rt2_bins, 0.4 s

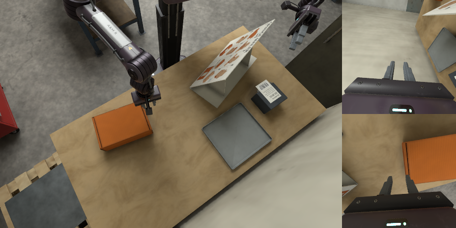R 534 -335 1032, 0 0 -100, -4 -100 0, 36. L 584 242 1256, 69 -72 -8, -6 6 -100, 24. Base. Camera 850 -348 1786, -30 12 -95, 34 94 1

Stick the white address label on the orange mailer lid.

0 128 127 127 127 128 128 171 129 127 128 128 128 128 200 111 151 141
